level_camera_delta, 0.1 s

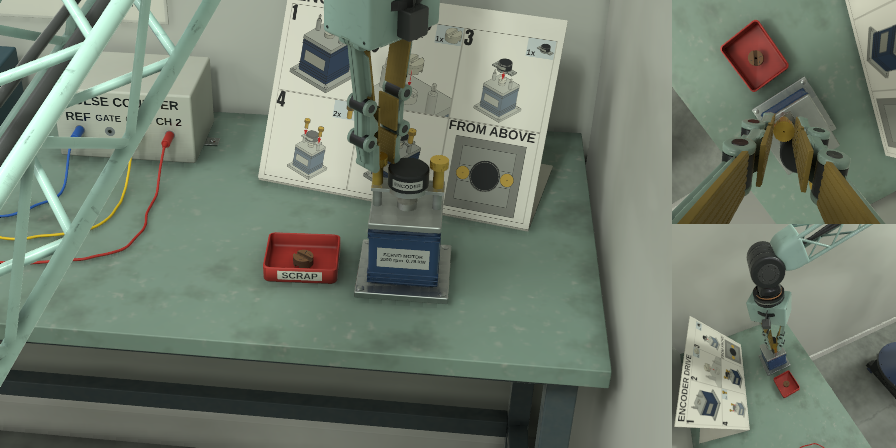R 55 713 1233, 0 100 0, 73 0 68, 22. Base. Camera 909, 0 56 83, 100 0 0

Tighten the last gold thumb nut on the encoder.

R500500500500531500478 B500500500
